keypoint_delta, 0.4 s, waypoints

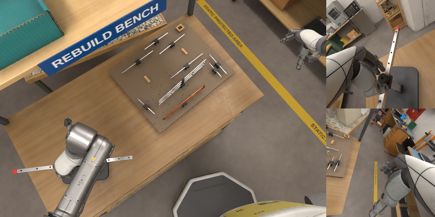R 495 823 484, 0 100 0, -23 0 97, 104, tips 9 -10 133, 25 112 135, 7 113 135, -11 113 131. L -338 938 75, 0 100 0, 71 0 70, 32, tips 15 -27 134, 26 -74 136, 7 -75 135, -11 -44 71. Base. Camera 1098, 0 95 30, 100 0 0

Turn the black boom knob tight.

R500500500 L500500501497500496505500503t500497501i500505500m500503501r500500500 B500500500
